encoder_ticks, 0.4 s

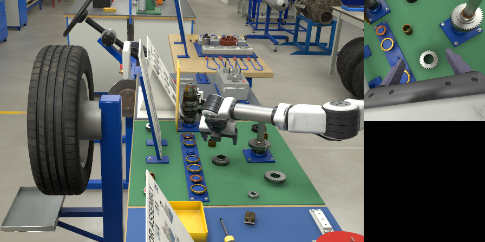R joints -44 91 98 84 48 70 78, 770 -121 96, -22 -62 -75, -95 33 1, 90. Torso joints 685. Base. Camera 1024 1284 748, -8 -92 -38, -100 7 4
1552,3079,3161,3007,2592,2849,2939,90,685,0,0,2048

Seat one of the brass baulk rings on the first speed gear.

1656,3062,3163,2795,2586,2867,2955,62,683,0,0,2048
